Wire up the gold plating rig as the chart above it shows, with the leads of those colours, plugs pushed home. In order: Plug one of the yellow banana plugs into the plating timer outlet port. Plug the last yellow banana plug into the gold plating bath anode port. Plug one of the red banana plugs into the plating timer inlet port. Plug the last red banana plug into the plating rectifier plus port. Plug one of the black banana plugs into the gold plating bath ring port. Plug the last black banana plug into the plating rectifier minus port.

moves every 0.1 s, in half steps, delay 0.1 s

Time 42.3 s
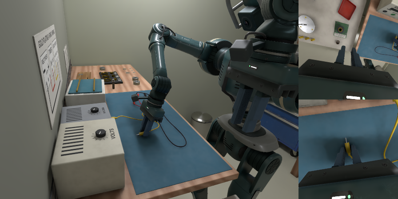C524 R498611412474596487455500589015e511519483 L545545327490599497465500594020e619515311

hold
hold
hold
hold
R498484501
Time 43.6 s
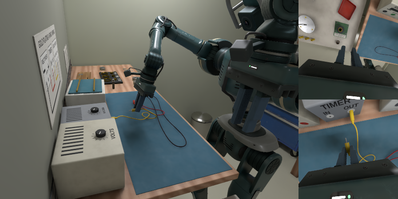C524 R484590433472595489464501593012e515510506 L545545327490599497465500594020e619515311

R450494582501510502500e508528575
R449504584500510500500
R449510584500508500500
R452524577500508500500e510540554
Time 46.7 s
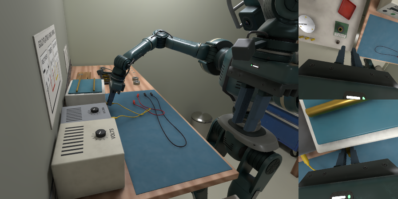C524 R452603460470595493476500597013e513527520 L546544327490599497466500594020e619515311

hold
R488498497498500505500
R493498499499500503500
R497498499500500500500
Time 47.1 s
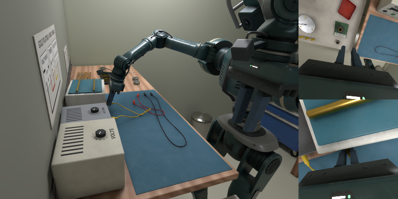C524 R452603460470595493476500597012e513527520 L545544327490599497465500594020e619515311

R500500500
R502500499
R503500501500500500510
R503500501500500500508
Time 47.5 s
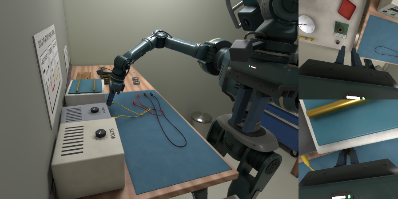C524 R453603460470595493476500597017e514527520 L545545327490599497465500594020e619515311

hold
hold
R500498500
R505486502499502498500
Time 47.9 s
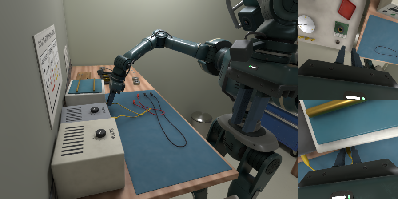C524 R453603461470595493476500597020e514527520 L545545327490599497465500594020e619515311

R510472504500506500500
R515470509500516500500
R517476515500526500500e509476507
R520482516500532500500
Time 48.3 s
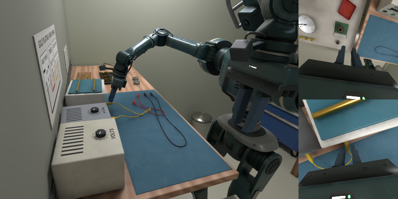C524 R456597463469595496488500599020e516523523 L545545327490599497465500594020e619515311

R520484517499536498500
R521486519501536497500
R522488521502536499500
R522490521500536500500
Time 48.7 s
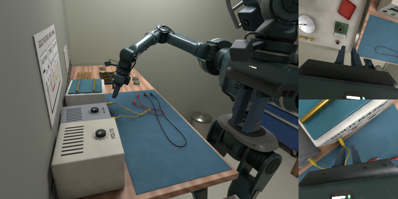C524 R460594467470595505516499599020e517520524 L545545327490599497465500594020e619515311

R524494520500536500500
R524496520500536500500e504510514
R524496520499536498500
R525500522499536498500
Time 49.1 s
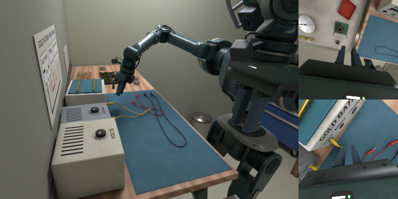C524 R466592471473595513542500591020e518521526 L545545327490599497465500594020e619515311

R525500522500536500500
R526500521500536500500
R525500522500536500500
R525502522499536498500
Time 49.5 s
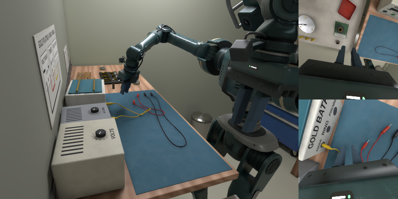C524 R471592476477595520566500576020e519521529 L545545327490599497465500594020e619515311

R525502522499536498500
R525504522500536500500
R524506520500536500500
R524510520500536500500
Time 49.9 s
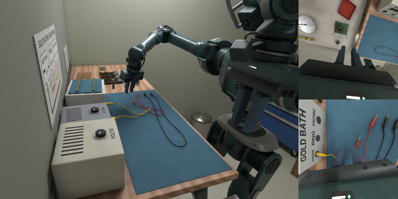C524 R477593481484595525584500554020e521521531 L545545327490599497465500594020e619515311

R524514520500536500500
R520518517499534498500
R520522516499534498500e500522511
R517530515500534500500e500522511
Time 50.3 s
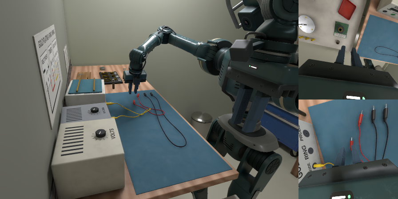C524 R482598485493596528596499527020e521524533 L545545327490599497465500594020e619515311

R512536512498530501500
R507534506500522500500
R503528501500514500500
R500516500500506500500
